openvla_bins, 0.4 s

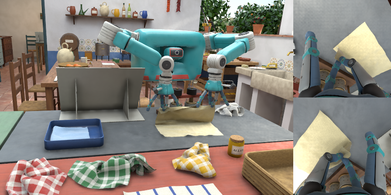R 80 53 1188, -5 96 27, -21 -28 94, 0, tips 0 -5 121, 75 0 122, 0 8 122, -75 0 122. L 322 38 1228, -3 97 24, 22 24 -95, 0, tips 0 -1 123, 83 0 119, 0 -9 125, -76 0 122. Base. Camera 452, 4 -96 -26

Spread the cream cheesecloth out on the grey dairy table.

130 144 111 123 131 128 0 128 128 128 128 128 128 128 128 128 128 128 128 130 147 107 121 133 129 0 128 128 128 128 128 128 128 128 128 128 128 128 128 128 128
